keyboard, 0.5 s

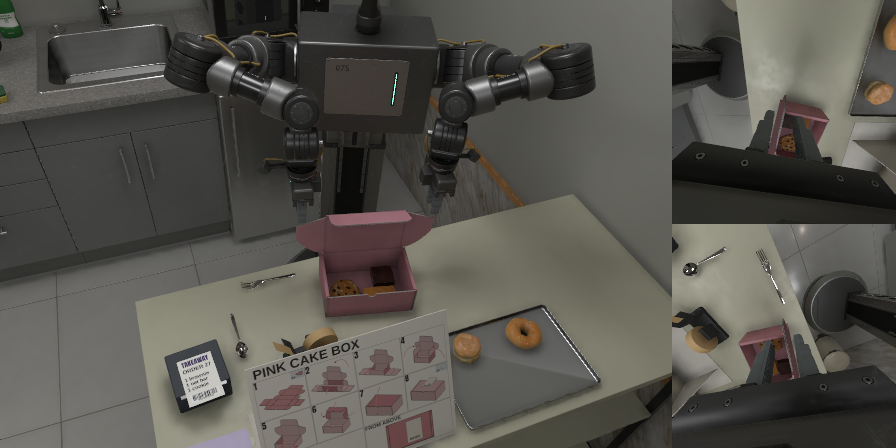R -39 953 966, 0 100 0, -14 0 99, 28. L 287 953 1013, 0 100 0, 14 0 -99, 28. Base. Camera 1194, 3 71 70, 100 -5 0

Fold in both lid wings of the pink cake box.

R> f28 x2 L> f29 w1 x4
